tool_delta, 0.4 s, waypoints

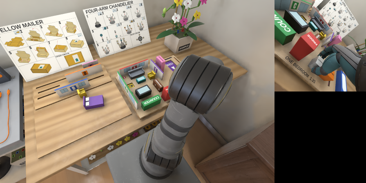R 204 563 437, 1 100 1, -48 0 88, 38, tips 13 14 104, 18 64 106, 3 64 105. Base. Camera 613, 0 80 60, 100 0 0

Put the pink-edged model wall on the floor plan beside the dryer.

R504505454500500500499t500502500i500500500m500499500 B500500500
